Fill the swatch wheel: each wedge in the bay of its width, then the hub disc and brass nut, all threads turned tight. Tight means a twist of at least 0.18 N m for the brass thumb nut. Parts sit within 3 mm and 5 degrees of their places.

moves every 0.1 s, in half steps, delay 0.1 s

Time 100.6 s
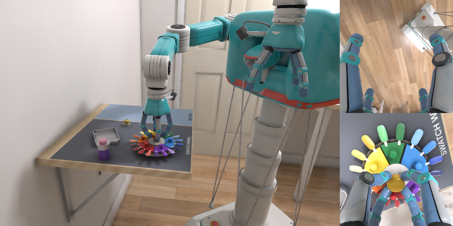C522 R492581407499600501522501402026t500480624i519500623m500519623r480500623e509513476 L562529374499600500459500591126t500573623i573500623m500427623r427500623e608490320

R501498502500388500500t500495499i506500500m500505500r495500500
R501498502500384500500t500497500r497500501
R501496502500384500500i503500500
R501496502500384500500i501500500
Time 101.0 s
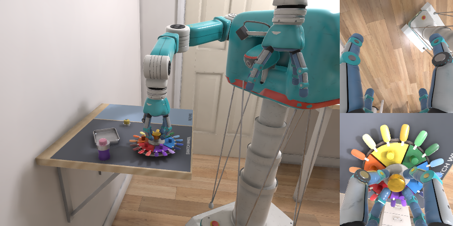C522 R492582407499600500587501451035t500475623i525500623m500523623r476500623e509512476 L562529374499600500459500591126t500573623i573500623m500427623r427500623e608490320

R503496501500384500500
R503498501500382500500
R501498502500382500500
R500498500500384500500
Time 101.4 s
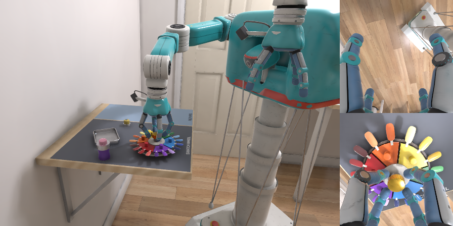C522 R492581407499600500593501536035t500475623i525500623m500524623r476500623e509512476 L562529374499600500459500591126t500573623i573500623m500427623r427500623e608490320

R500496500500384500500
R503496501500384500500
R503496501500384500500
R501498502500382500500
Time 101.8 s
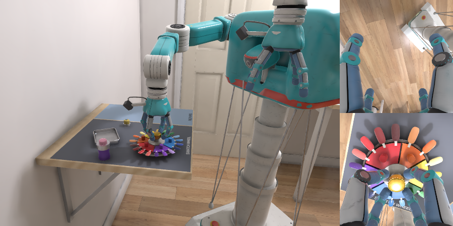C522 R492581407499600500533500594035t500475623i525500623m500524623r476500623e509512476 L562529374499600500459500591126t500573623i573500623m500427623r427500623e608490320

R501498502500382500500
R501498502500384500500
R502496499502384499500
R502496499502384499500
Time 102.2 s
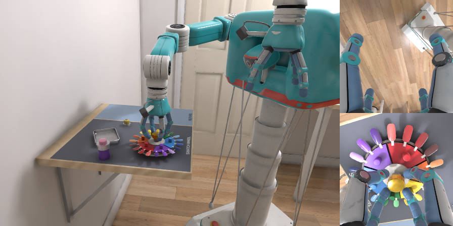C522 R492581407498600500448499586035t500475623i525500623m500524623r476500623e509512476 L562529374499600500459500591126t500573623i573500623m500427623r427500623e608490320

R503496501499384498500
R501498502499392498500
R501498502500432500500
R503498501500474500500
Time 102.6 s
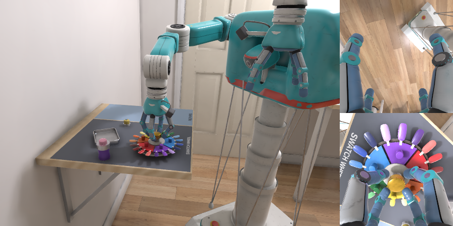C522 R492581407499600501402499522035t500475623i525500623m500524623r476500623e509512476 L562529374499600500459500591126t500573623i573500623m500427623r427500623e608490320

hold
hold
R500496500500504500500t500504500i496500500m500497500r505500500
Rt500505500m500496500r506500499
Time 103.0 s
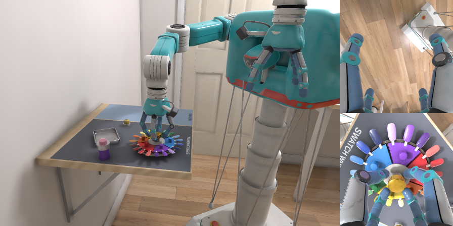C522 R492582407499600501401499517035t500475623i525500623m500524623r476500624e509512476 L562529374499600500459500591126t500573623i573500623m500427623r427500623e608490320

R503496501500504500500t500505500i495500500m500496500
R501498502500512500500t500505500i495500500m500496500r506500500
R501498502500548500500t500505500i495500500m500496500r505500500
R502498499501586502500t500501500i495500500m500495500r499500500
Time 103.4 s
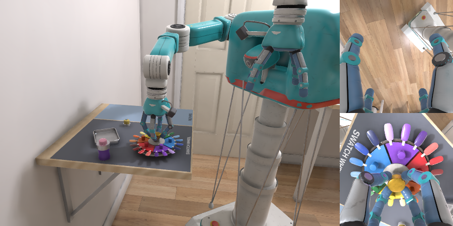C522 R492581407499600501404499527025t500481623i520500623m500520623r481500624e509512476 L562529374499600500459500591126t500573623i573500623m500427623r427500623e608490320

R500496500501604502500t500504498i495500498m500495498r506500497
R500498500498608501500t500511494i485500492m500484492r518500491
R501498502498608501500t500515492i480500488m500479488r524500487
R501496502501608502500i481500490r522500488e501508502
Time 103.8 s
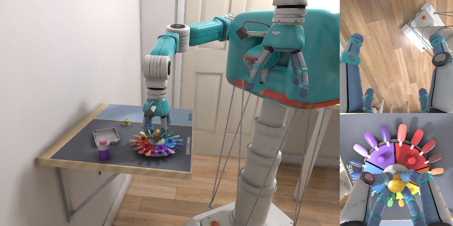C522 R492582407499600500449499586022t500483623i518500623m500518623r482500623e509512476 L562529374499600500459500591126t500573623i573500623m500427623r427500623e608490320

R501496502501608502500
R501496502500608500500m500481490
R501496502500608500500
R503496501500606500500
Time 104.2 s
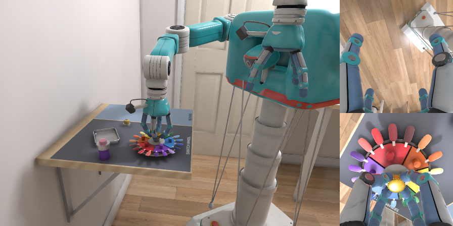C522 R492582407499600501527500596021t500483623i517500623m500518623r482500623e509513476 L562529374499600500459500591126t500573623i573500623m500427623r427500623e608490320

R503496501501586502500
R503496501500564500500
R503496501500554500500t500515493i480500489m499480489r522500488
R503496501500552500500t500516491i477500486m499477486r525500485
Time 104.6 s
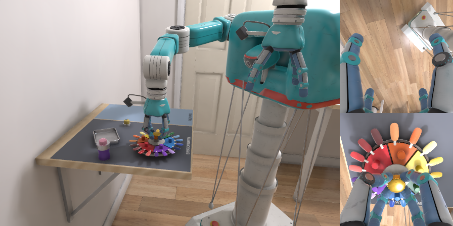C522 R492582407499600501577500564021t500483623i518500623m500518623r483500623e509513476 L562529374499600500459500591126t500573623i573500623m500427623r427500623e608490320

R503496501501552502500t500518490i475500484m499475484r527500483
R503496501501552502500t500519489i474500483m499473483r528500482
R503496501500538500500m499474483
R503496501500526500500m499474483
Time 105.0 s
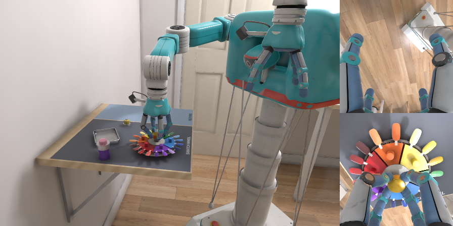C522 R492582407499600501595501532021t500483623i517500622m500518622r483500623e509513476 L562529374499600500459500591126t500573623i573500623m500427623r427500623e608490320

R503496501500520500500
R503494501500518500500
R503494501500518500500
R503496501500498500500
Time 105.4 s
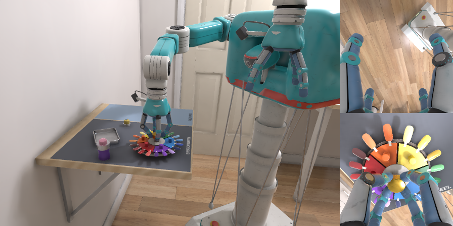C522 R492582407499600501598501518021t500483623i517500622m500518622r483500623e509513476 L562529374499600500459500591126t500573623i573500623m500427623r427500623e608490320

hold
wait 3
Rt500516491i477500487m499477487r525500486
R503492501t500507497i490500496m500490496r511500496
R503488501t500499500i501500500m500501500r499500500
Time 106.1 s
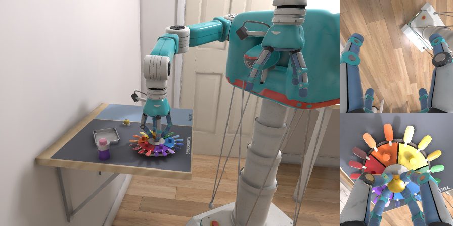C522 R492582407499600501598501521021t500483623i517500622m500518622r483500623e509513476 L562529374499600500459500591126t500573623i573500623m500427623r427500623e608490320

R503480501t500498500i502500500m500502500r498500500
R501462502t500497499i503500499m500503499r497500499
R501446502t500497499i503500499m500503499r497500499
R497434504t500490500i510500500m500510500r490500500
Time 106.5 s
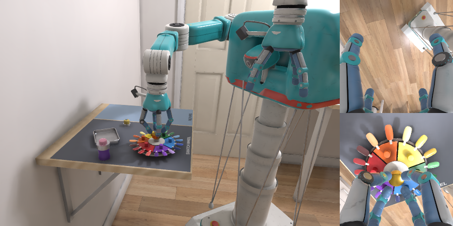C522 R492576407499600501598501521026t500480623i520500622m500520622r480500623e508511477 L562529374499600500459500591126t500573623i573500623m500427623r427500623e608490320

R492422507t500482501i518500501m500518501r482500501
R483412511t500476501i525500501m500525501r475500501
R476410515t500473500i528500500m500529500r472500500
R475422516t500475500i527500500m500527500r473500500
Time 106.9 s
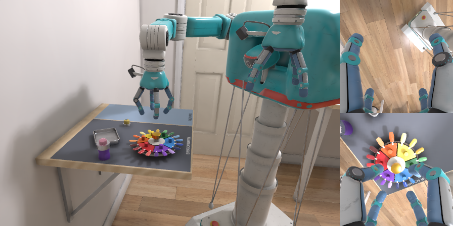C522 R489559409499600501598501521066t500459624i539500624m500539623r461500624e506502479 L562529374499600500459500591126t500573623i573500623m500427623r427500623e608490320

R478440514
R487466509r490500499
R497486504498500501500
hold
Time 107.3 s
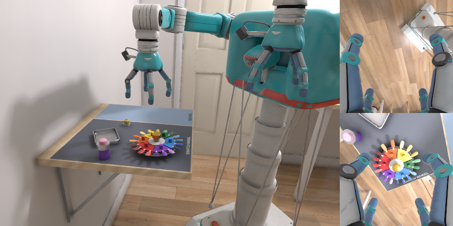C522 R485549411499600501598501521108t500439624i561500624m500561623r439500624e505495481 L562529374499600500459500591126t500573623i573500623m500427623r427500623e608490320

hold
hold
hold
hold
